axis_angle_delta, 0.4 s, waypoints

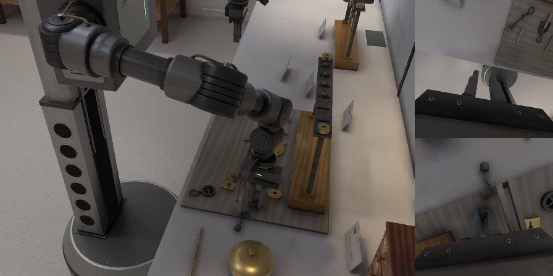R 537 -237 764, -4 -20 -98, -99 14 1, 17. L 375 329 982, 0 0 -100, -1 -100 0, 24. Base. Camera 578 -1038 1647, -17 75 -64, 97 23 1

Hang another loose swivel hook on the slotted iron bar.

right position: 0.7 1.4 8.1; rotation: 0.16 -0.19 -0.97 4.9; gripper: 1.5
left position: 0.0 0.0 0.0
base: 0.0 0.0 0.0
